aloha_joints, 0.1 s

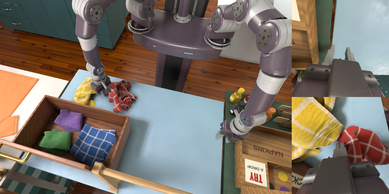R joints 29 37 56 84 -4 4 92, 319 -333 813, -2 1 -100, -89 45 2, 2. L joints 21 45 28 86 14 22 -34, 436 311 878, 1 -10 -100, 0 -100 10, 36. Torso joints 797. Base. Camera 810 39 1657, -53 -14 -84, -27 96 1
[0.369, 0.789, 0.497, 1.507, 0.249, 0.387, -0.601, 0.38, 0.508, 0.637, 0.980, 1.473, -0.063, 0.071, 1.597, 0.02, 0.797, 0.000, 0.000, 0.000]

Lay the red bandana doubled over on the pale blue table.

[0.369, 0.792, 0.488, 1.515, 0.251, 0.385, -0.604, 0.38, 0.506, 0.600, 1.015, 1.463, -0.052, 0.087, 1.586, 0.00, 0.797, 0.000, 0.000, 0.000]
